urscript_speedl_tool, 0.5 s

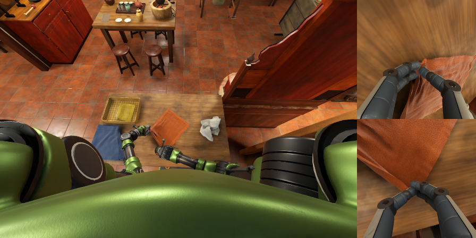R -103 975 165, 15 96 22, 98 -13 -12, 0, tips 0 -5 143, 12 -4 143, -12 5 146. L -260 978 329, 24 91 33, 57 -41 71, 0, tips 0 13 144, 12 -1 146, -12 -3 146. Base. Head 0 66. Camera 1810, 0 91 41, 100 0 0

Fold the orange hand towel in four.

speedl(in_tool([0.001, -0.001, 0.000, 0.01, -0.01, -0.01]), a=5) # right
rq_move(255) # right
set_thumb([0.000, -0.050, 0.030]) # right
set_index([0.000, 0.049, 0.022]) # right
set_middle([0.000, 0.046, 0.020]) # right
speedl(in_tool([-0.001, -0.006, -0.002, 0.04, 0.00, 0.01]), a=5) # left
rq_move(255) # left
set_thumb([0.000, 0.044, 0.026]) # left
set_index([0.000, -0.049, 0.024]) # left
set_middle([0.000, -0.047, 0.022]) # left
set_base([0.000, 0.000, 0.000])
set_head([0.00, 0.00])
